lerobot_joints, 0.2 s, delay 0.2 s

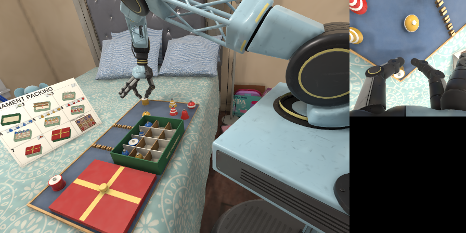R joints -13 65 -40 74 -125 -63 72, 876 -62 118, 2 21 -98, 36 91 20, 15, tips 0 -20 176, 30 125 157, 0 18 179, -30 125 156. Torso joints 473. Base. Camera 9 462 570, 64 -55 -54, -70 -70 -12
{"j1.pos": -13.3, "j2.pos": 64.5, "j3.pos": -39.8, "j4.pos": 73.7, "j5.pos": -124.7, "j6.pos": -63.4, "j7.pos": 71.8, "grip.pos": 10, "thumb_x.pos": 0.0, "thumb_y.pos": -20.5, "thumb_z.pos": 175.8, "index_x.pos": 30.3, "index_y.pos": 124.7, "index_z.pos": 156.9, "middle_x.pos": 0.0, "middle_y.pos": 18.2, "middle_z.pos": 178.5, "ring_x.pos": -30.3, "ring_y.pos": 125.2, "ring_z.pos": 156.4, "t1.pos": 473.3, "forward.pos": 0.0, "left.pos": 0.0, "turn_left.pos": 0.0}

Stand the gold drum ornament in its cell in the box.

{"j1.pos": -6.0, "j2.pos": 70.7, "j3.pos": -38.8, "j4.pos": 59.5, "j5.pos": -124.6, "j6.pos": -65.5, "j7.pos": 74.8, "grip.pos": 10, "thumb_x.pos": 0.0, "thumb_y.pos": -20.4, "thumb_z.pos": 175.7, "index_x.pos": 30.3, "index_y.pos": 124.2, "index_z.pos": 156.9, "middle_x.pos": 0.0, "middle_y.pos": 18.9, "middle_z.pos": 178.5, "ring_x.pos": -30.3, "ring_y.pos": 125.1, "ring_z.pos": 156.5, "t1.pos": 473.3, "forward.pos": 0.0, "left.pos": 0.0, "turn_left.pos": 0.0}
